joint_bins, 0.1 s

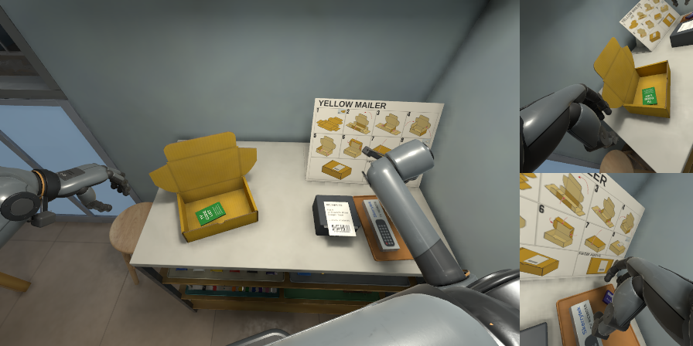R joints -15 31 10 117 1 -88 63, 414 -518 138, 0 1 -100, 44 -90 -1, 39, tips 17 8 116, 27 84 117, 6 43 75, -13 40 67. L joints 9 61 -13 124 69 -59 -6, 529 230 221, 7 -8 -99, -72 69 -11, 34, tips 17 -22 124, 26 -72 125, 6 -72 125, -15 -72 121. Torso joints 792. Base. Head -17 50. Camera 124 -23 692, 61 -19 -77, -29 -96 0

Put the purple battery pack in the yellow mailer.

125 129 135 120 132 136 126 104 128 128 128 128 128 128 128 128 128 128 128 128 128 128 128 128 128 128 128 89 128 128 128 128 128 128 128 128 128 128 128 128 128 128 128 128 128 128
